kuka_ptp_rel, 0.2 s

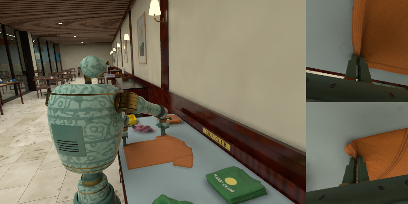R joints 71 24 -74 37 97 -87 67, 609 -315 14, 1 0 -100, -50 -87 -1, 5. L joints 73 1 -103 87 93 -91 59, 364 -59 14, 0 0 -100, -87 -50 0, 5. Torso joints 334. Base. Camera -826 -620 659, 94 25 -23, 25 -97 -3

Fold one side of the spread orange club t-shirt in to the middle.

R: PTP_REL {A1 0.21, A2 4.53, A3 0.29, A4 8.46, A5 1.16, A6 -2.58, A7 6.51}
R: GRIP(6.5)
L: PTP_REL {A1 1.18, A2 -0.53, A3 -0.87, A4 1.86, A5 -0.19, A6 -1.50, A7 3.20}
L: GRIP(5.8)
